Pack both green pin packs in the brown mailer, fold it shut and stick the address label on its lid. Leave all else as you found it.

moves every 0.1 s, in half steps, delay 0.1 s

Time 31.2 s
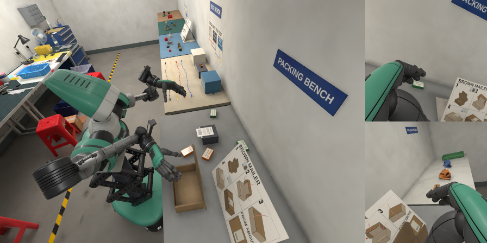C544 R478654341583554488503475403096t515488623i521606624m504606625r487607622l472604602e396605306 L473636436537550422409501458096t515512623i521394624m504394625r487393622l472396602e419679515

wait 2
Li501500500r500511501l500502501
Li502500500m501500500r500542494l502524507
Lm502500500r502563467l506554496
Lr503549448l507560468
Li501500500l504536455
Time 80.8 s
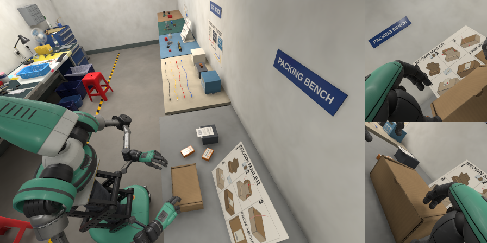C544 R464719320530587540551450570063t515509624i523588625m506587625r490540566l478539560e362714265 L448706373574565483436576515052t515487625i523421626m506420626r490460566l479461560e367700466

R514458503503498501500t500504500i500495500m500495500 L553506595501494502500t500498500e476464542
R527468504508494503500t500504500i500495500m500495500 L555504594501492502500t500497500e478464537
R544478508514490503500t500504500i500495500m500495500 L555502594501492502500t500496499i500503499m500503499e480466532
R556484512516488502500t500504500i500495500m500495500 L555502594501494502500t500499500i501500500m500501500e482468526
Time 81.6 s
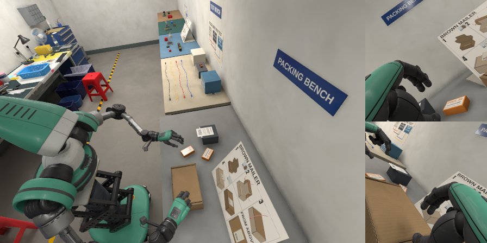C544 R479707323524580554544441568040t515519624i523574625m506574625r490540566l478539560e381710272 L471709412573568490433573509046t515484625i524423625m507423626r490460566l479461560e359687480

R553492498510488487500t500503500i500495500m500496500 L554498593501496502500
R547494494509488486500t500504500i500495500m500496500 L551500591501496502500
R536496492506490487500i500495500m500496500 L547496585500496504500
R525498492503494490500t500504500i500495500m500496500 L542496574
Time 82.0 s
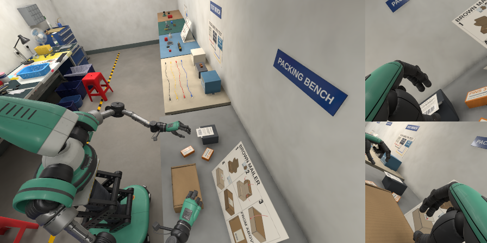C544 R490705323525574563532432566031t515523624i523568625m506569625r490540566l478539560e392705279 L483709431571570492431572507046t515484625i524423625m507423625r490460566l479461560e359683481

R511498496502498495500t500504500i500495500m500496500 L533496556e511484500
Rt500504500i500495500m500496500 L521498537
R499498498t500504500i500495500m500496500 L510496520
Rt500504500i500495500m500496500
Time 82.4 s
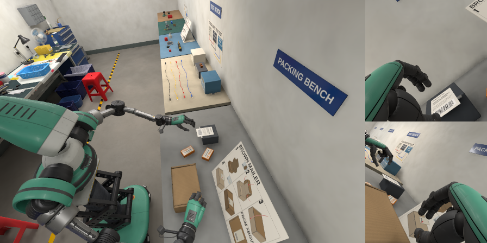C544 R494705323526571565527430566020t515527624i523561625m506564625r490540566l478539560e396702281 L490709443570571493430571506046t515484625i524423625m507423625r490460566l479461560e361680481

Rt500504500i500496500m500496500
R500500500t500504500m500496500
Rt499504500m500496500
Rt499504500
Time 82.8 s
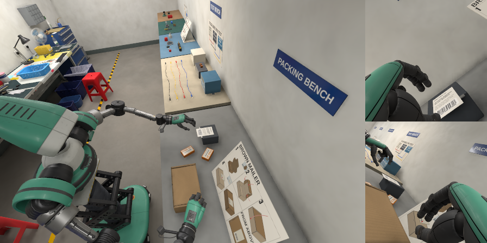C544 R494705322526571565528430566010t516532624i523556625m506558625r490540566l478539560e396702281 L490709444570571493430571506046t515484625i524423625m507423625r490460566l479461560e361680481

Rt500504500
Rt500503499i500498499m500499499l500500499 L506506498t500494499i500504500m500505500
Rt501508497i499495498m500496498r500500498l501500498 L516520498
Rt500501500i500499500m501500500r499500500l501500500 L527534498501498502500t500494500i500505500m500505500
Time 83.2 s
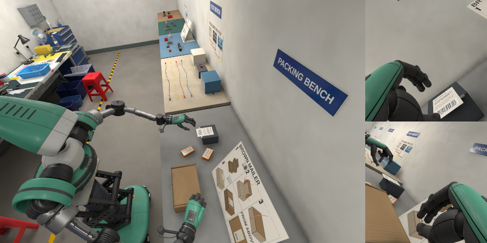C544 R493705323526571565528430566004t515537624i523555625m506556625r490540566l478539560e396702281 L491709444570571493430571506044t515483625i524424625m507424625r490460566l479461560e362681481

Rt500505499i500498500m500498500r500500499l500500499 L535546497i500504500m500505500
Rt501510497i499496499m499496499r500500497l500500498 L539546495t500497500i500504500m500505500
Rt501513495i499494497m499494497 L537542496t500496500i500504500m500505500
Rt500495502i501503501m500503501r500500502l500500502 L529528497501498497500t500495500i500504500m500505500
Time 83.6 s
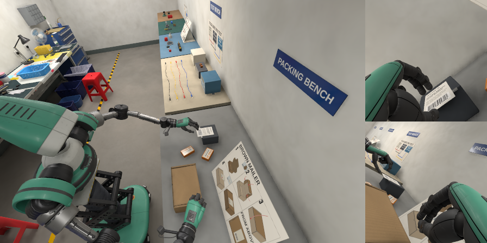C544 R494705323526571565528430566000t515543622i523552625m506553624r490540564l479539558e396702281 L497717443570571494429570506031t515477625i524430625m506431625r490460566l479461560e367687475

Rr500500502l500500502 L519522499i500504500m500505500
Rr500500502 L511512500t499495500i500504500m500505500
Rr500500501 Lt499495500i500504500m500505500
Lt500495500i500504500m500505500
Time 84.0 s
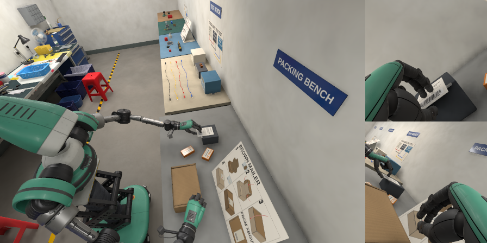C544 R494705323526571565528430566002t515539624i524555625m506555625r490540565l478539559e396702281 L502722443571571494430571506020t515472625i524435625m506438625r490460566l479461560e371692470

Lt500495500i500504500m500505500
Lt500495500i500504500m500505500
Lt500495500i500505500m500501500
Lt500500499i500505500
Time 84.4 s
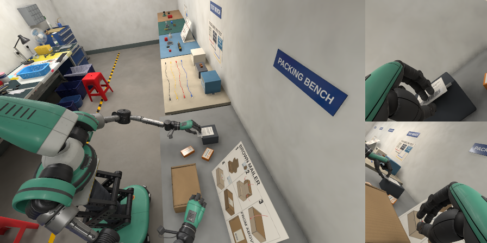C544 R493705322526571565528430566002t515538624i524555626m506555625r490540566l478539559e396702281 L502722443571571495430571506010t515466625i524440625m507442626r490460566l479461560e371692470

Li500505500
Lt500497500i500501500m500503499
Lt501491498i500501499m500504498r500500499l500500499
Lt501486496i499502498m499506497r500500497l500500497
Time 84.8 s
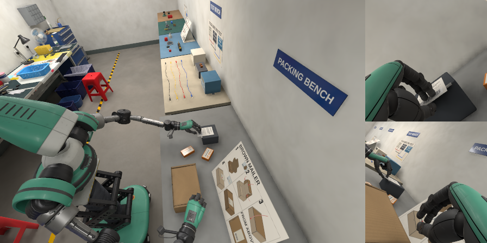C544 R493705322526571565528430566002t515538624i524555626m506555625r490540566l478539559e396702281 L502722443571571495430571506008t515467625i524444626m507442626r490460566l479461560e371692470

Lt501486496i499505498m499507497l501500497
Lt501491497i499506498m499508497r500500497
L502496499t501494499i499507498r500500497l501499498
L504484499m500508496l501499498
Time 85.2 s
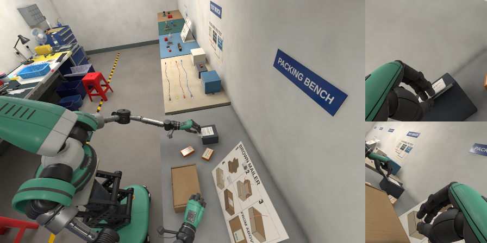C544 R493705322526571565528430566002t515538624i524555626m506555625r490540566l478539559e396702281 L502722443571570495430571506001t515459623i524443625m506443626r490460563l479461557e371692470

L506462500t501494498m500507497r500500497l500500498
L509440501t501493498i498506498l500500498
L512424502t501492497m499503499r500499497l500500498
L515422500l500499498
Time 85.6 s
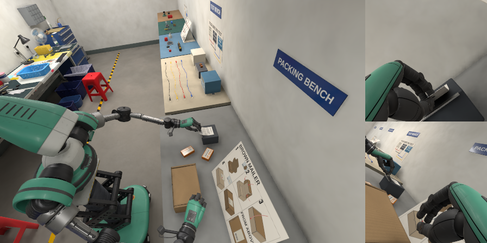C544 R494705323526571565528430566002t515538624i524555626m506555625r490540566l478539559e396702281 L504715443571571495430571506000t515459623i523446625m506447624r490460559l479460554e372686472

L520424503499500503500l500499498e523434510
L524428501m500503499r500499499e526434505
L519440484l500499499e522450500
L503464447499498503500e519474493
